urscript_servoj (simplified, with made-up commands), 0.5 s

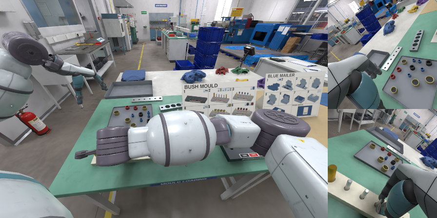R joints 108 -2 -94 125 41 -96 93, 397 292 911, 0 1 -100, 86 50 0, 0, tips 22 42 154, 25 71 156, 8 54 93. L joints 6 65 54 124 76 -91 13, 497 568 1081, 0 0 -100, -100 0 0, 119, tips 21 14 152, 30 -130 154, 6 -130 154. Torso joints 412. Base. Head 26 39. Camera 221 37 1374, 70 33 -64, 43 -90 0
right: servoj([1.8785, -0.0316, -1.6486, 2.1805, 0.7145, -1.6819, 1.6313])
right: rq_move(254)
right: set_thumb([0.022, 0.042, 0.154])
right: set_index([0.025, 0.071, 0.156])
right: set_middle([0.008, 0.054, 0.093])
left: servoj([0.1120, 1.1363, 0.9475, 2.1721, 1.3178, -1.5801, 0.2336])
left: rq_move(0)
left: set_thumb([0.021, 0.014, 0.152])
left: set_index([0.030, -0.130, 0.154])
left: set_middle([0.006, -0.130, 0.154])
set_torso([0.412])
set_base([0.000, 0.000, 0.0000])
set_head([0.4470, 0.6893])

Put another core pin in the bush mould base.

right: servoj([1.8909, -0.0345, -1.6183, 2.1889, 0.7413, -1.7016, 1.6252])
right: set_thumb([0.022, 0.056, 0.149])
right: set_index([0.026, 0.056, 0.151])
right: set_middle([0.008, 0.054, 0.087])
